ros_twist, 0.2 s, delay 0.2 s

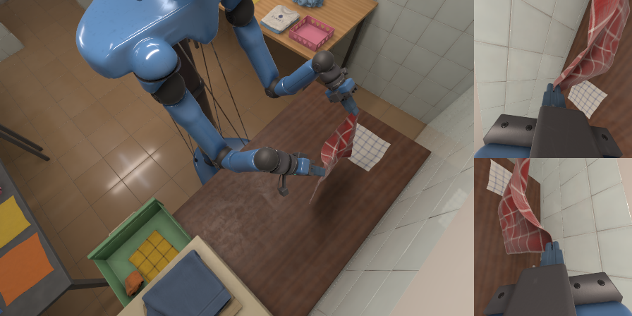R 629 -140 438, 70 47 -54, 61 0 79, 2. L 628 147 439, 78 -14 -61, -62 0 -79, 2. Base. Camera 615 -518 1232, -30 31 -90, 83 55 -8

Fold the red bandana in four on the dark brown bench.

right_twist: {linear: {x: 0.000, y: 0.000, z: 0.000}, angular: {x: 0.00, y: 0.00, z: 0.00}}
right_gripper: {position: 0.000}
left_twist: {linear: {x: 0.000, y: 0.000, z: 0.000}, angular: {x: 0.00, y: 0.00, z: 0.00}}
left_gripper: {position: 0.000}
cmd_vel: {linear: {x: -0.088, y: -0.123}, angular: {z: 0.57}}
